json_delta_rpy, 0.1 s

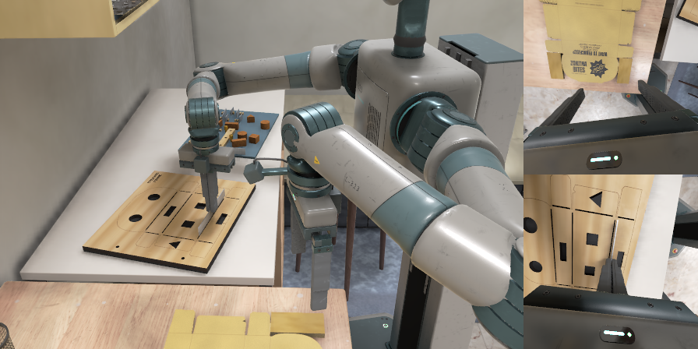R 493 -98 55, -1 0 -100, -91 42 1, 1. L 355 365 207, 0 0 -100, 0 -100 0, 128. Base. Camera 516 980 761, -12 -86 -50, -99 16 -3

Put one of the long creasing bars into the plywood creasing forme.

{"right": {"grip": 0.00}}
